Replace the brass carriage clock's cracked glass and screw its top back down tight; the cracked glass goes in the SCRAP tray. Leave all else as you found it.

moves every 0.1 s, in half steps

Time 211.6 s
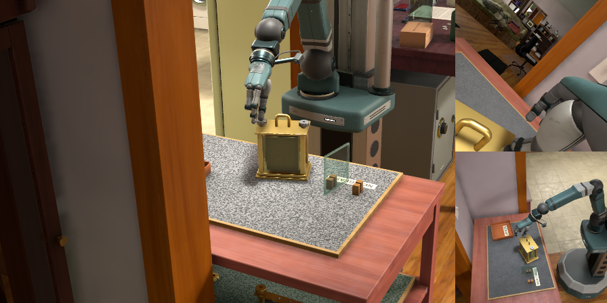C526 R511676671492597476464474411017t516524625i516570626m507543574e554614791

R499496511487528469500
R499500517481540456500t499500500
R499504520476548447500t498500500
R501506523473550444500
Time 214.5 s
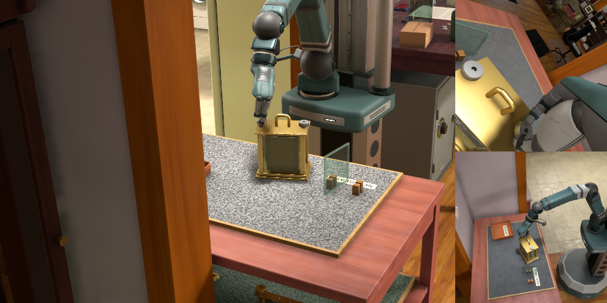C526 R514681677481598511494510401008t516529624i516562625m507544566e551617783

R512502505499420554500
R510504505494440545500
R505502503494464529500t501520494m500501498
R501502502496484514500
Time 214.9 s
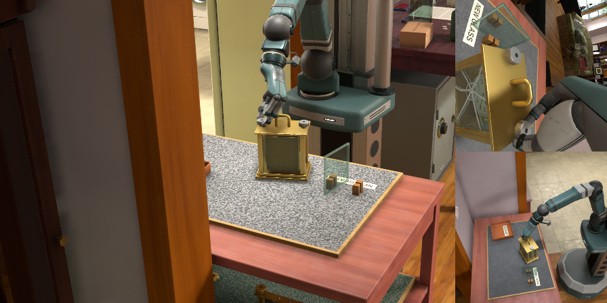C526 R515681677454589496528510405009t516529624i516562625m507544564e554615789

hold
R500500500
Rt500518494i502484494
Rt500509498i501492498
Rt500499500i501500500
Rt500498500i500502500
Rt500496500i500504500
Rt500495500i500507500m500499503
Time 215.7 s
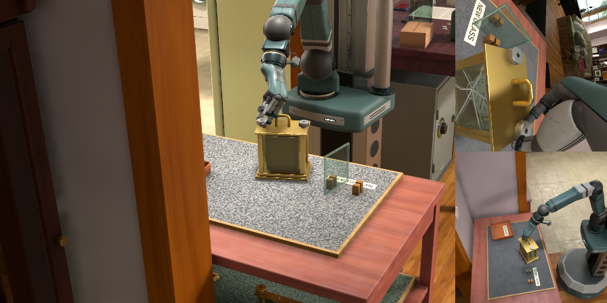C526 R515681677453588495529510405013t516526625i516565625m507545563e555614789

Rt499496500i500506500m500499507
Rt499498500m500498507
Rm499500506
R497490500497504497500t499500500m499500504
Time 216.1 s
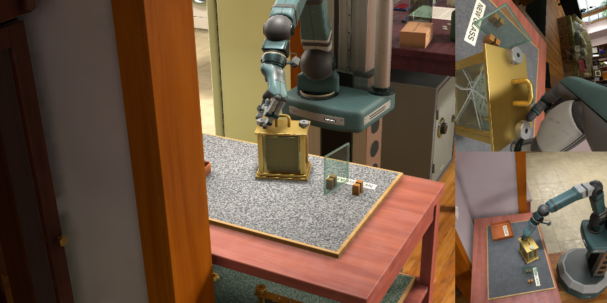C526 R515681677453588495529510405019t516523625i516570625m507543571e555614789

R497474500495510494500m500500502
R493470495487522485500m500500502
R490478488481536474500m500501502
R487488482474546467500
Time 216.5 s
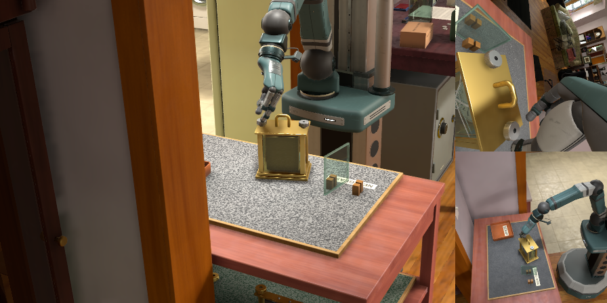C526 R514676676462592494514499401019t515523625i516571625m506543574e554614790

R485492479469550461500
R484494482466550461500
R485496486466546461500
R489500491475534471500
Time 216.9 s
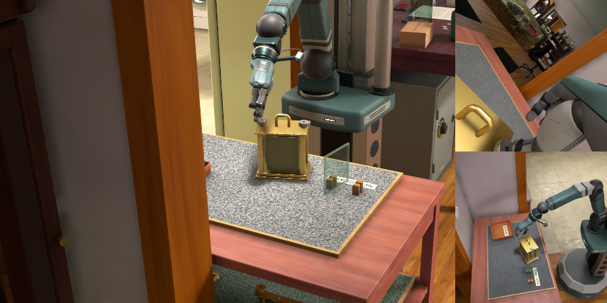C526 R512675671485597481475477406019t515523625i516571625m506544574e554614791

R493508495487518485500
R496512498495506494500
R497506500499502498500
R500504500t500501500
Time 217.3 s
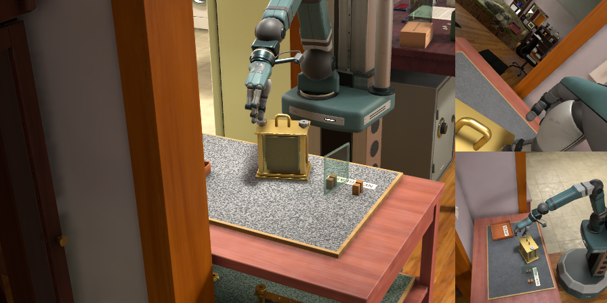C526 R511676671491597476465474410019t515523625i516571625m506544574e553614791

hold
hold
R500504497
R505504496500498500500
R510504497t501500499
